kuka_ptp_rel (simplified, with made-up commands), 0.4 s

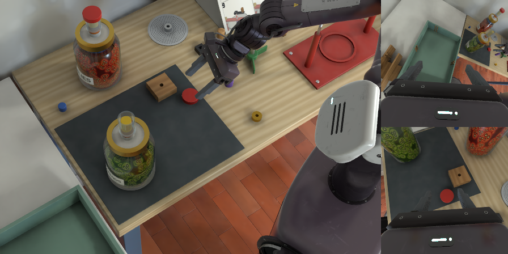R joints 103 74 -126 106 -28 13 -110, 522 -255 73, 39 53 -75, 81 -59 0, 66. L joints 92 142 -48 135 -76 47 -78, 262 417 354, 63 -27 -73, -13 -96 24, 110. Torso joints 752. Base. Camera 42 554 1433, 26 -44 -86, -82 -57 4

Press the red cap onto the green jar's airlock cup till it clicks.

R: PTP_REL {A1 -2.01, A2 0.38, A3 -0.60, A4 -1.75, A5 2.58, A6 0.94, A7 -1.27}
